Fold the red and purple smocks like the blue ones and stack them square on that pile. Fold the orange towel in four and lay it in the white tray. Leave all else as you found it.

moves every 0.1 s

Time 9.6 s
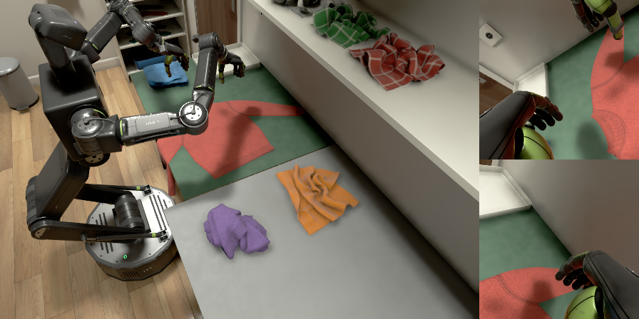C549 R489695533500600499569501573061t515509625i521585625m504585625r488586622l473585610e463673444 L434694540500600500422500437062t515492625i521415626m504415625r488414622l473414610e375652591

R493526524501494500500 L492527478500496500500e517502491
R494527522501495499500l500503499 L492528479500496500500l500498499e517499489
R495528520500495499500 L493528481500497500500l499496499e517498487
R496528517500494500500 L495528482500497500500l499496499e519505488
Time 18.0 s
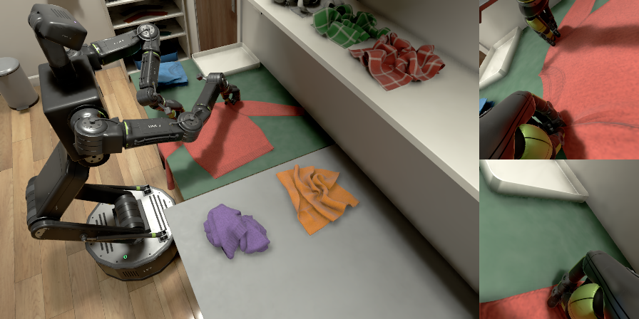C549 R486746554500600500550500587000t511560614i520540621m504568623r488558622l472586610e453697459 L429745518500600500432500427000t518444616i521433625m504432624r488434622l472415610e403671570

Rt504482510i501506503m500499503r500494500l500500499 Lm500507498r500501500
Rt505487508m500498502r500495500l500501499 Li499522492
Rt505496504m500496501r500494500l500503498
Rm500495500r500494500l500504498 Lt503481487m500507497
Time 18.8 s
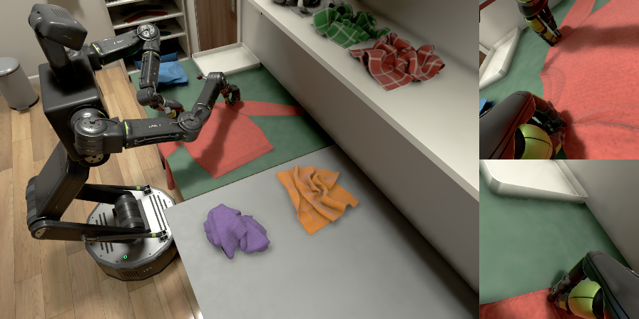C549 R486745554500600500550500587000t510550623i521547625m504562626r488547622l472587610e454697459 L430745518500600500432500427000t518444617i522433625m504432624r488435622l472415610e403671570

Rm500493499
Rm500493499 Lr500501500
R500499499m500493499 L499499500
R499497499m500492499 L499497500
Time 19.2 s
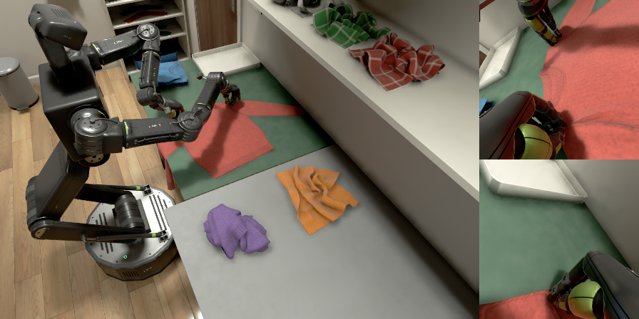C549 R486745554500600500550500587000t510548624i521546624m504558627r488547622l472589609e454697459 L429745518500600500432500427000t518444617i522433625m504433624r488435622l472415610e403671570

R499494499m500492499 L499493500
R499490498m500491498 L500490500
R499486499m501490498 L500488500i498523492
R499485499t507518493i499492496m501491495l500501500 L500487499
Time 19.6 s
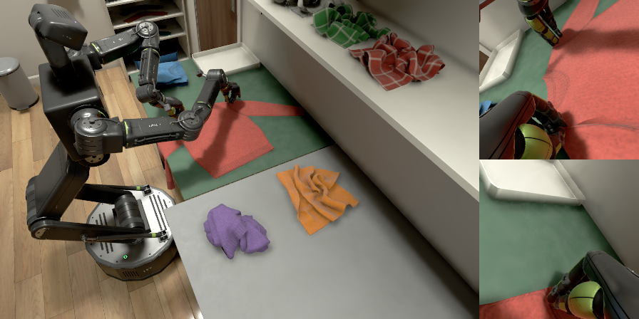C549 R486741554500600500550500587000t510546624i521546624m503554628r488547622l472589609e454695459 L430741519500600500432500427000t518444617i522433625m504433624r488436622l472415610e402669571

R498486499t509534483i497484492m502487492l501500500 L500486499t502480487
R499488499t511543473i496479488m502484490l500499500 L499488500m500507498
R499490499t504493501i499506502m500495498r500504500l500501500 L499490500
R499492499m501495498 L500493500t503480486i499524491m500508497r500501500
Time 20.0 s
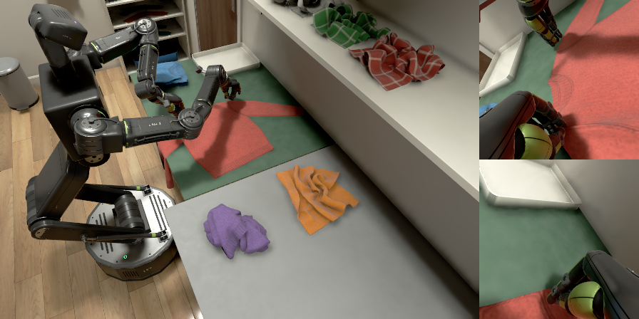C549 R485736554500600500550500587000t511550622i521545624m502554627r488549622l472589609e455693459 L430736519500600500432500427000t518443617i521433625m504434624r488436622l472415610e401666572

R499494499t504491503i500506501l500501500 L500495500
Rt504506498i501499498m501493496
Ri501499499 Lt504480486r500501500
Rt503501500i501502501m501495498l501500500
Rt502495501i501505502m501496498l500501500
Ri501505502m501496499
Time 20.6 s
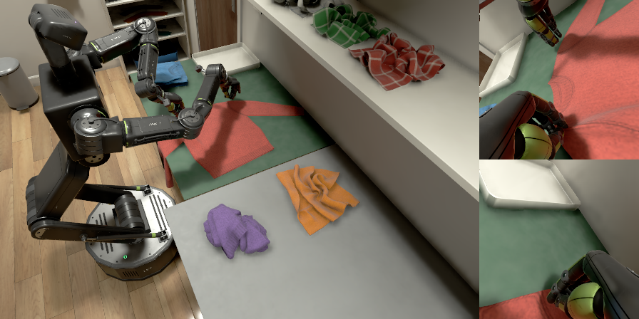C549 R485735554500600500550500587000t511550622i522546623m503555627r488550622l472590609e455692458 L430735519500600500432500427000t517443617i523436625m504434624r488437621l472415610e401666572

hold
Rt501497501i502504501
R499499499500501500500t501494502i503506502m500499499r500503500
R499499499501502500500t500480504i503519505m499510500r499512501
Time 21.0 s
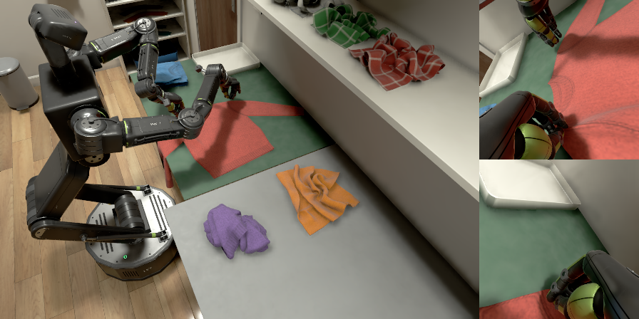C549 R485735554500600500551500586000t512548622i523548624m503555627r488552622l472590609e455692458 L430735519500600500432500427000t517443617i523436625m504434624r488437621l472415610e401666572

R499499499501504500500t500466504i504533505m499525501r499528502
R499499499500506499500t501461501i500534501m500531500r499529501
R499500499500507499500i498522498m502520498r500519499
R499500499501507500500t502487498i498512497m502512497r501511498l501500500
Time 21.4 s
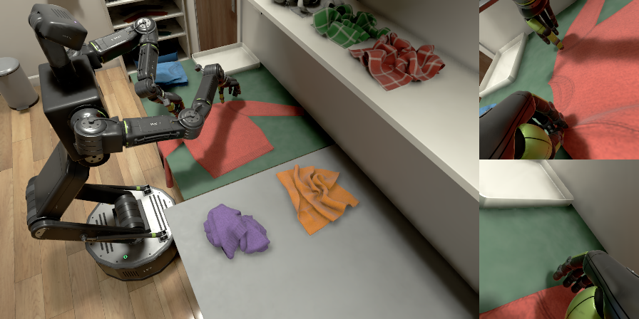C549 R485736554500600501559499581062t513507625i524585626m503584627r487582623l472590609e455693458 L430735519500600500432500427000t517443617i523436625m504434624r488437621l472415610e401666572

R499501498501507500500i498505499r501507499
R499501498500507499500i498502500m500503500
R499502498500506499500
R499502498500506500500t501500500
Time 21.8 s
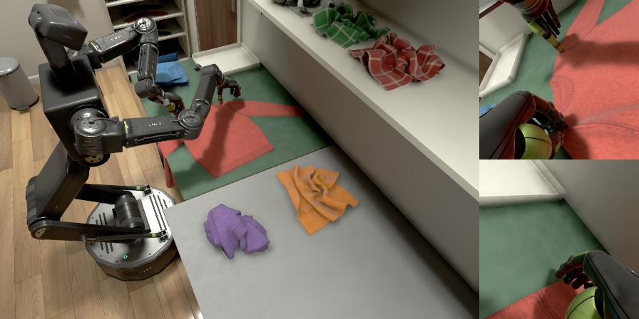C549 R485737553501600501566498575067t514506624i522588626m503588626r488588622l473590609e455693458 L430735519500600500432500427000t517443617i523436625m504434624r488437621l472415610e401666572

R500503498500506500500m500499500
R499503498500506500500i499499500m501499499
R499503498500506500500
R499504499500505500500
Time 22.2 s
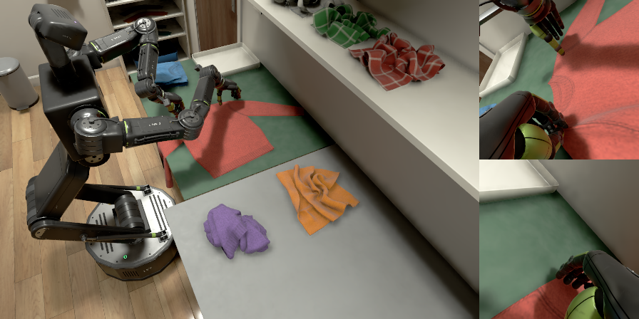C549 R485739553501600501573499568066t514506624i521587626m504587625r488588622l473590609e455694459 L430735519500600500432500427000t517443617i523436625m504434624r488437621l472415610e401666572

R500505498500505499500
R500506498500505499500
R500507498500505500500
R499511498500504500500
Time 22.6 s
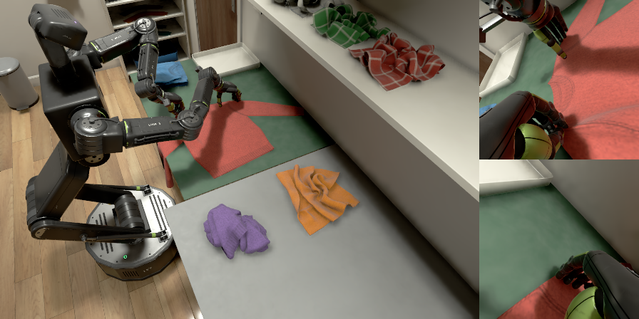C549 R486742552501600501578498563066t515506624i521587626m504587625r488588622l473590609e454695460 L430735519500600500432500427000t517443617i523436625m504434624r488437621l472415610e401666572

R500512498500503500500
R500510498500503500500
R500505499
R499503499
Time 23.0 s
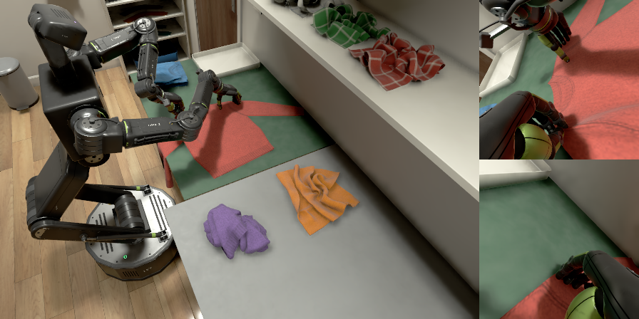C549 R486745552501600501580498560067t514505624i521587626m505587625r488588622l473590609e453697460 L430735519500600500432500427000t517443617i523436625m504434624r488437621l472415610e401666572

Rt501501501
Rm499500501
Rt502502501
Rt502502500
Rt502504500i500496500m500495500r500496500l500496500
Rt501503500
